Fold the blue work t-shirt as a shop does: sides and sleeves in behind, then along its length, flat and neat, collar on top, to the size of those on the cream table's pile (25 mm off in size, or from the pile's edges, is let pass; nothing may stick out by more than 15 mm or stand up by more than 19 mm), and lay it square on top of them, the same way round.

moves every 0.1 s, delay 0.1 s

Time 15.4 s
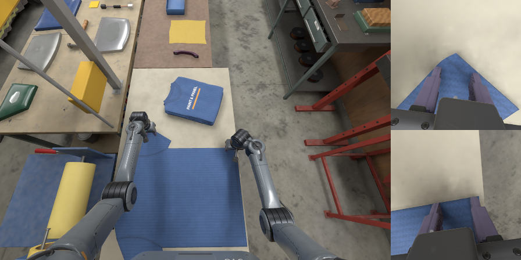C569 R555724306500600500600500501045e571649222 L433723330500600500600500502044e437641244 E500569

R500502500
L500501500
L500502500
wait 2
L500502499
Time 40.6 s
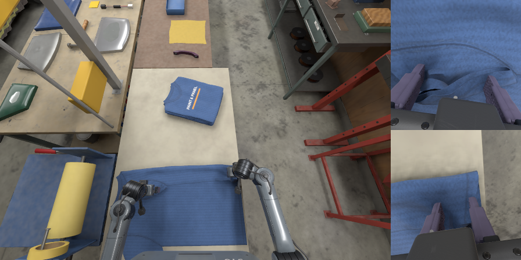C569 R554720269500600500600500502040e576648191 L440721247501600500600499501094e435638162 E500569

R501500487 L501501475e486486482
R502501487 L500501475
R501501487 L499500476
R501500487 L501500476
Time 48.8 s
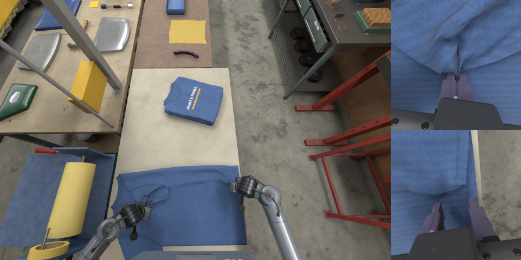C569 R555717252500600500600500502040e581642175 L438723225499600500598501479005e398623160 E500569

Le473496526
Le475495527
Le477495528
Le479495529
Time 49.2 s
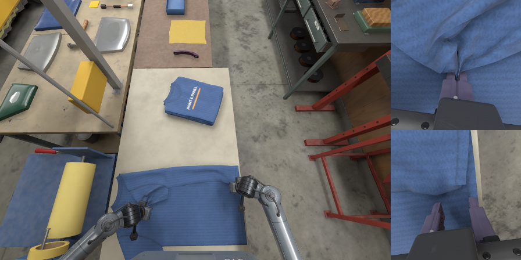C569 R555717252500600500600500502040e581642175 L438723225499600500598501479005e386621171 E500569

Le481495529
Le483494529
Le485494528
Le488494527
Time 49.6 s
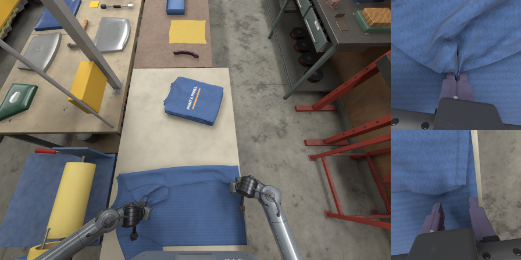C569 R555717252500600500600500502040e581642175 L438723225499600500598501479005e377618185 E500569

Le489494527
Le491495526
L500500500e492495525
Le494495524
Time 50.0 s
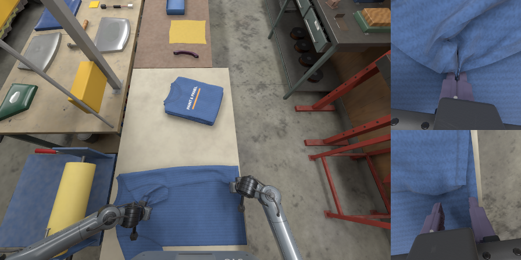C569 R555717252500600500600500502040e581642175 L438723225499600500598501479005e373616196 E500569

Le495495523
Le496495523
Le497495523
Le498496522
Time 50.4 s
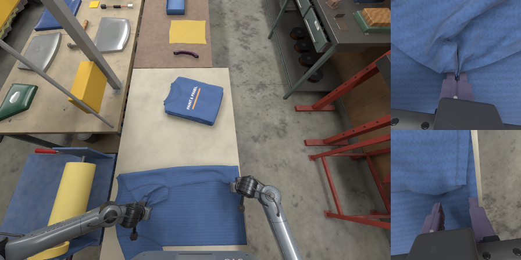C569 R555717252500600500600500502040e581642175 L438723225499600500598500479005e371614207 E500569

Le498496521
Le499495522
Le500495522
Le501496522
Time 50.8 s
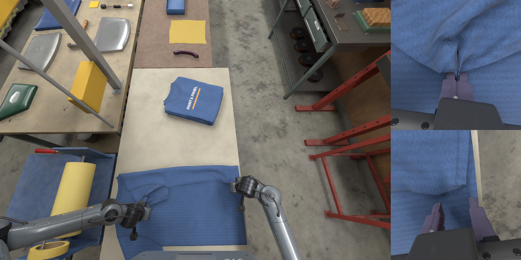C569 R555717252500600500600500502040e581642175 L438723225500600500598500479005e370612217 E500569

L500498500e500495516
L499493500500499500500e498494506
L498489500500498500500
R500500500 L498485501500498500500
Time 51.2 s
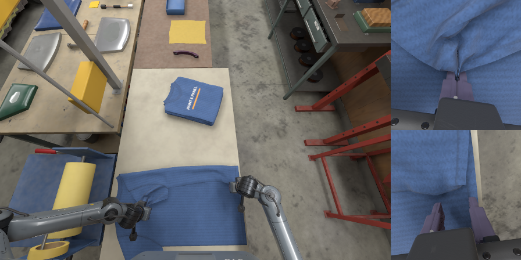C569 R555717252500600500600500502040e581642175 L438721225500600500598500480005e370610223 E500569

L498480503500497500500
L497476505500496500500
L496473507500496500500
L496471509500496500500
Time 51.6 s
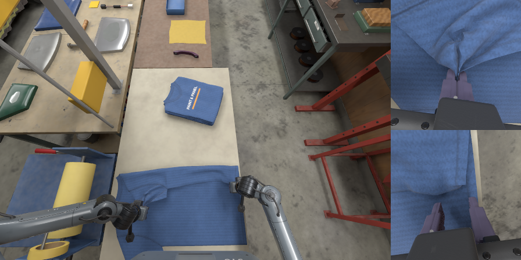C569 R555717252500600500600500502040e581642175 L437712227500600500599500485004e367605222 E500569

L496470513500496500500
L497470518500496500500
L497471522500497500500
L497472526500497500500
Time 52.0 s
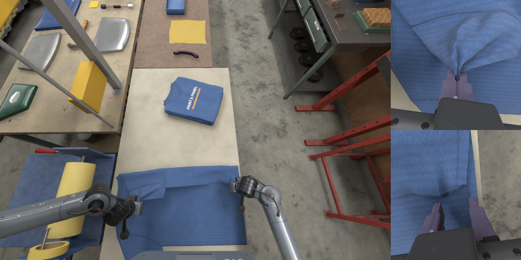C569 R555717252500600500600500502040e581642175 L435698234501600501600499490004e364599223 E500569

L497474528500497501500e502493520
L497476530499497501500e503492523
L497478532499497500500e503491519
L497480531500497500500
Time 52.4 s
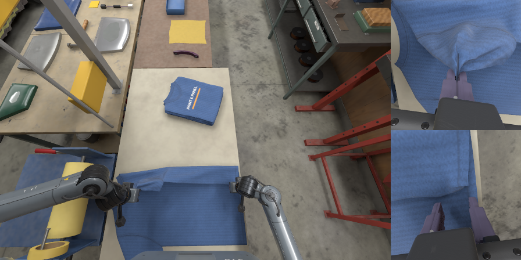C569 R555717252500600500600500502040e581642175 L434686246501600500600499495004e364595231 E500569

L498481532500497501500
L498481534500497500500e505489519
L498483536500498500500e504485521
L497487536500498500500e506485521
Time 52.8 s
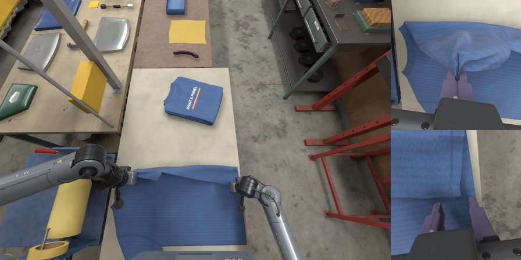C569 R555717252500600500600500502040e581642175 L433678261500600500600500499004e366591238 E500569

L498493536500498500500e506485521
L498498537e508486521
L497503535e508492517
L497506531e509498514
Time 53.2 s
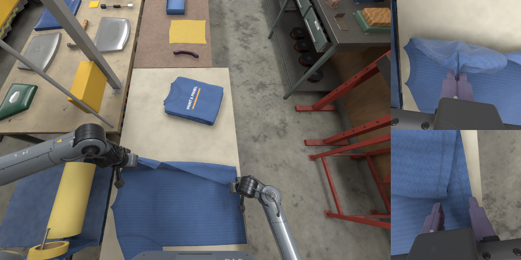C569 R555717252500600500600500502040e581643175 L432675278500600500600500501004e368584247 E500569

L498508526
L499509522
L499508517
L499506513
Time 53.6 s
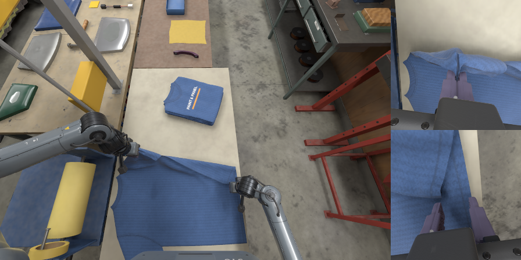C569 R555717252500600500600500502040e581642175 L431679289500600500600500501004e372584253 E500569

L499504508
hold
hold
hold
L499500500500499500500
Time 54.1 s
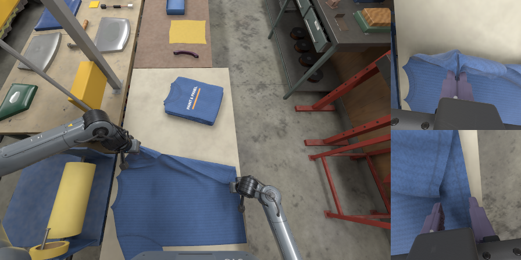C569 R555717252500600500600500502040e581642175 L431680291500600500600500501004e373585254 E500569

hold
hold
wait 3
R498500502500499500540
R495500504500497500540
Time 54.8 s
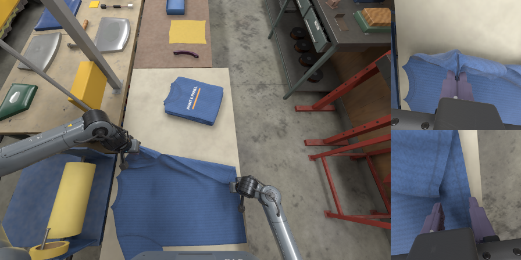C569 R555717252500600500600500502040e581642175 L431680291501600500600499502004e373585254 E500569

R493500507500495500540
R491500508500494500540
R491501509500494500532
R491502509500493500500
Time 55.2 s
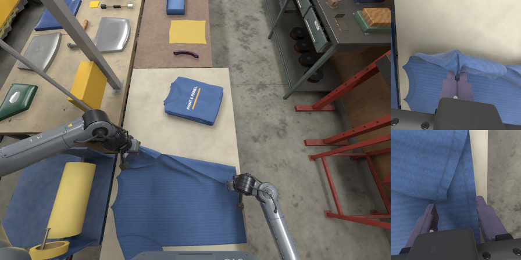C569 R552717254500600500600500508067e580644178 L431680291500600500600500502004e373585254 E500569

R492502508501492500500
R493502507501493500500
R495503507500493500500 L501500500
R494505507500493500500
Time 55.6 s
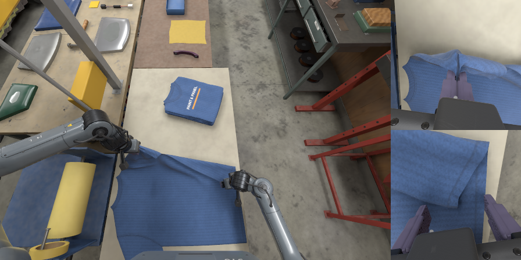C569 R548718258500600500598500519085e582645183 L431680291501600500600499501004e373585254 E500569

R495508506500494500500
R498510504500495500500
R498509502500497501500
R498507501500498501500
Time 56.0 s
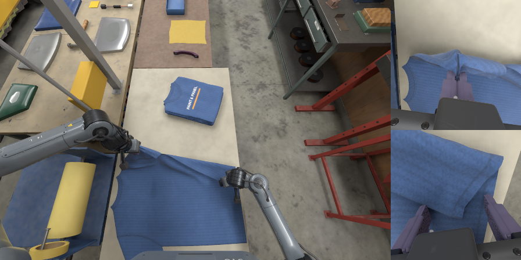C569 R546721261501600500596499529085e585646189 L431680291500600500600500501004e373585254 E500569

R499504501500499500500
hold
R500500500
hold
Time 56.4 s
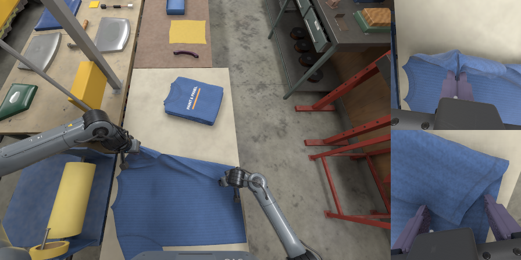C569 R546723261500600500595500530085e587646191 L431680291501600500600499502004e373585254 E500569

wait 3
R499500500500500500490
R498500500500500500490
R498500500500500500490
R498500500
R498500500500500500490
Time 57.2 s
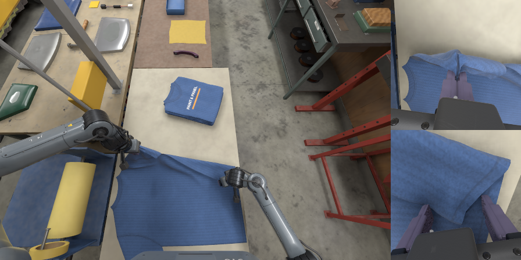C569 R545723261500600500595500530075e587646191 L431680291501600500600499502004e373585254 E500569

R498500500500500500490
R498500500500500500490
R498500500500500500490
R498500499500500500490
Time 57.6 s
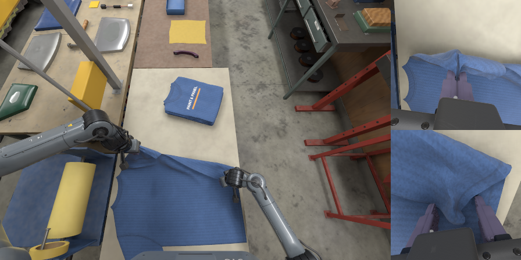C569 R544723261500600500595500530055e587646191 L431680291501600500600499502004e373585254 E500569

R498500499500500500490
R498500500500500500490
R498500500500500500490
R498500500500500500490
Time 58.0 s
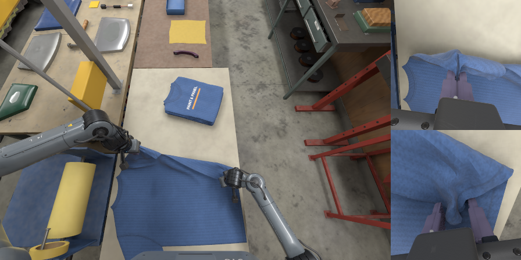C569 R543723261500600500595500530035e586646191 L431680291501600500600499502004e373585254 E500569

R499500500500500500490
R499500500500500500490
R500500500500500500490
R500500500500500500493
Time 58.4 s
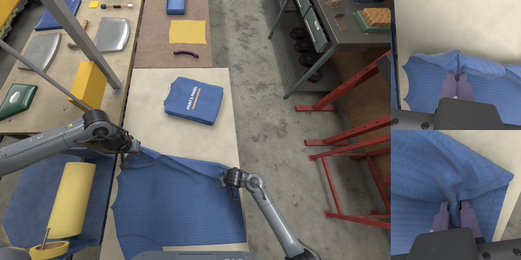C569 R543723261500600500595500530015e586646191 L431680291501600500600499502004e373585254 E500569

R500501500500500500492
hold
hold
R500500500
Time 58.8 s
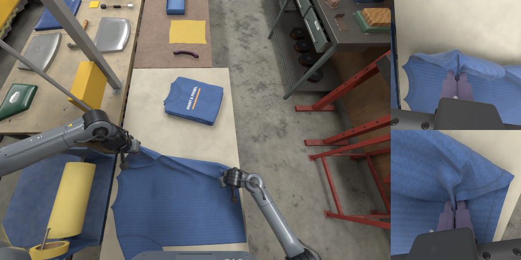C569 R543723261500600500595500530006e586646191 L431680291501600500600499501004e373585254 E500569

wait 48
R501498502
R501495504500501500500
R501492506 L501500499
R502490509500502499500 L501501498
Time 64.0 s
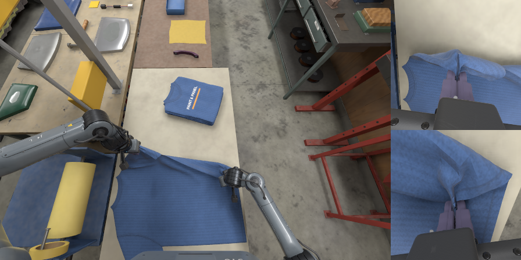C569 R543722261500600500595500530006e585646191 L431680291501600500600499502004e373585254 E500569

R504489512500502499500 L501501498
R504488514500502500500 L501501498
R505488514500502500500 L502501498
R506489514500502500500 L502501498
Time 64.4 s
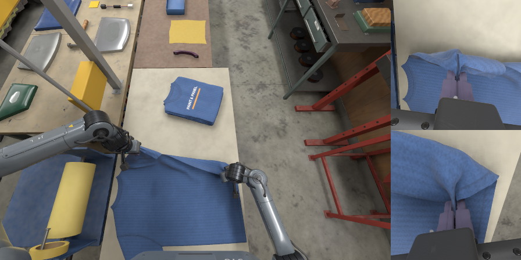C569 R544717266500600500596500527006e575648190 L431681290500600500600500501004e373586254 E500569

R507490516500502499500 L502501498
R508490517500502499500 L501501497
R509490517e475502515 L501501498
R509492516499501500500e478502516 L501501498
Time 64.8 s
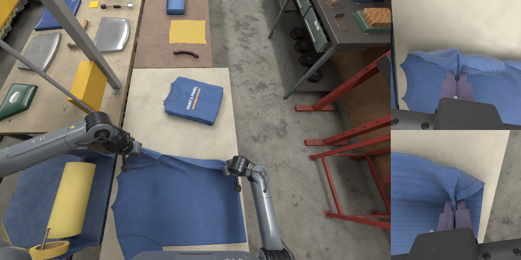C569 R548712273500600500597499524006e564649193 L432681289500600500600500502004e373586254 E500569

R509494518500502500500e486501516 L502501498
R509496518e493501516 L502501497500500501500
R509499516500501499500e499501515 L502501498
R507501514e504501513 L501501499500500500500
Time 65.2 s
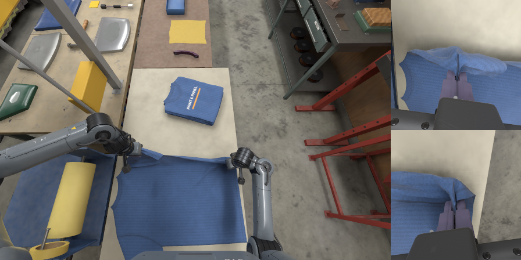C569 R552710281500600500597500522006e557650201 L433682288500600500600500501004e374587255 E500569

R505502511e505500510 L501501499
R504502507e505500507
R502501504e503500503
Re501499500
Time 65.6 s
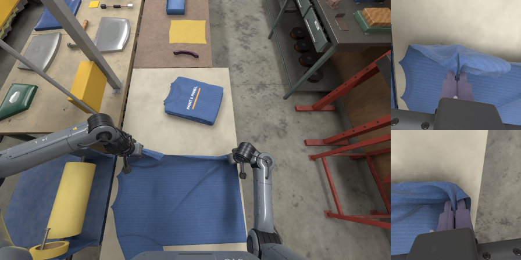C569 R554710286501600500598499522006e559650205 L433682288500600500600500501004e374587255 E500569

hold
hold
R501500500
hold
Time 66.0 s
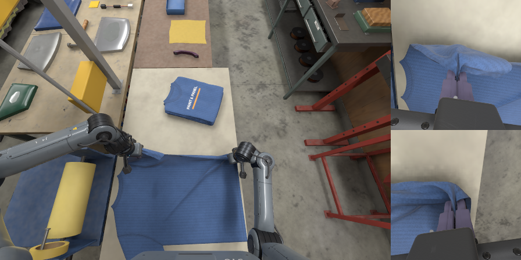C569 R554710286501600500598499522006e559650206 L433682288500600500600500501004e374587255 E500569

hold
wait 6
R500500499 L500500497
R500500498 L500500494
R500500497 L500500491
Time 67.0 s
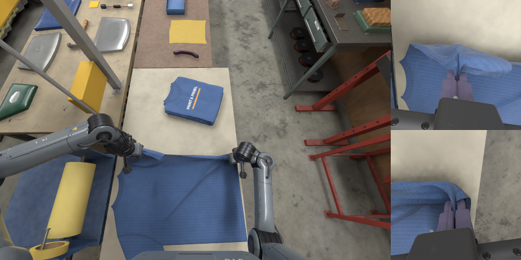C569 R554710286501600500598499522006e559650205 L433682288500600500600500501004e374587254 E500569

R500501497 L500500489
R500501496500500501500 L500501487
R500501495 L500502484
R500502493 L500502480
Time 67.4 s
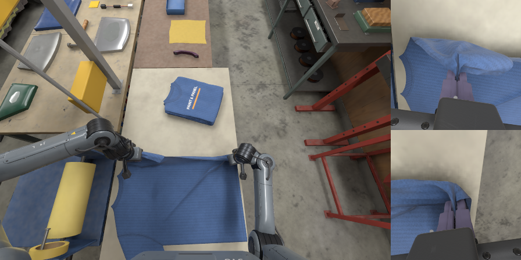C569 R554710284500600500598500522006e559650204 L433682283500600500600500501004e372587252 E500569

R500502493 L500503478
R500502493 L500504478
R500502494 L500506478
R500503493500499500500 L500509478e497501493
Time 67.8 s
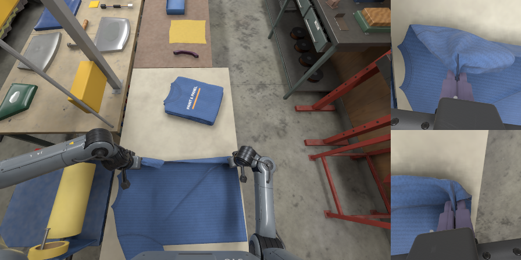C569 R554711282500600500598500522006e560650201 L433683274500600500600500501004e370588248 E500569

R500504492 L501512478
R500504493 L501514478
R500504493 L500515478
R500504494500499501500 L499516478
